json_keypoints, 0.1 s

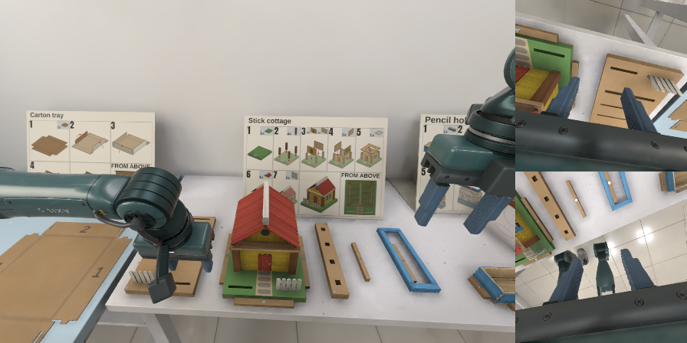R 397 -202 239, 0 0 -100, -2 -100 0, 55. L 338 203 89, 22 3 -98, -16 99 -1, 60. Base. Camera 117 20 463, 83 18 -53, 22 -98 0
{"right": {"points": [396.5, -202.6, 358.5, 397.2, -164.9, 238.6, 396.0, -239.8, 238.4]}, "left": {"points": [311.9, 198.9, 205.7, 331.5, 241.9, 88.4, 344.6, 163.1, 88.9]}, "base": [0.0, 0.0, 0.000]}

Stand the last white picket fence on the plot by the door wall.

{"right": {"points": [396.6, -202.6, 358.1, 397.3, -164.9, 238.2, 396.1, -239.8, 238.0]}, "left": {"points": [302.8, 259.5, 201.8, 321.9, 303.2, 84.6, 335.2, 224.5, 84.6]}, "base": [0.0, 0.1, 0.000]}
